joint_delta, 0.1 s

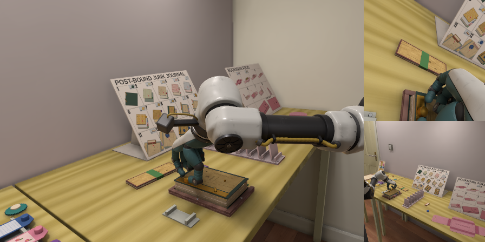R joints 17 2 80 -31 -81 66, 491 -336 816, -1 1 -100, 41 -91 -1, 13, tips 17 27 106, 18 67 107, 7 44 74, -10 41 66, -21 39 59. Torso joints 393. Base. Camera 541 181 1092, -8 -97 -25, -99 10 -5

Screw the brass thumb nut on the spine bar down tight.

R438550596651605242501t500500501i500500500m500500500r500500500l500500500 B500500500
